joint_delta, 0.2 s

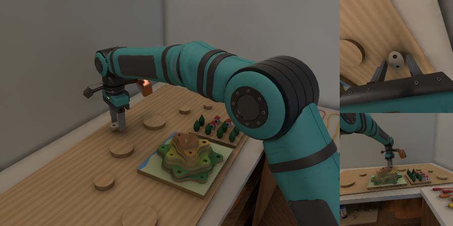R joints -6 34 68 0 76 95, 980 90 -3, 1 0 -100, 100 1 1, 52. Camera 184 407 503, 73 -49 -49, -56 -83 -1

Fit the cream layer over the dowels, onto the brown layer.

R501501499502500499500
